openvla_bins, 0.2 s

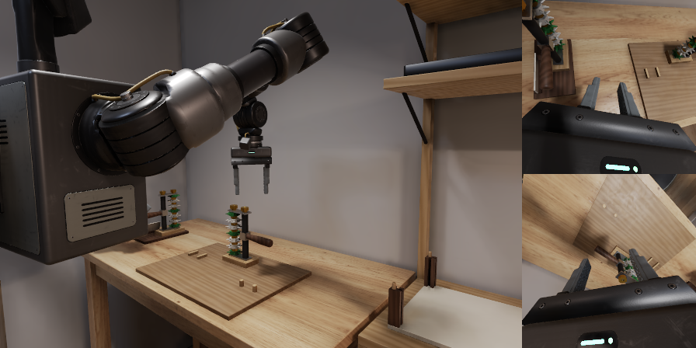R -26 45 943, 2 99 11, -100 3 -10, 70. L -426 121 1237, 64 66 40, 47 9 -88, 33. Base. Camera 418, -2 -99 -11

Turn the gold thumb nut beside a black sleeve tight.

132 123 111 128 128 128 162 128 128 128 128 128 128 76 128 128 128
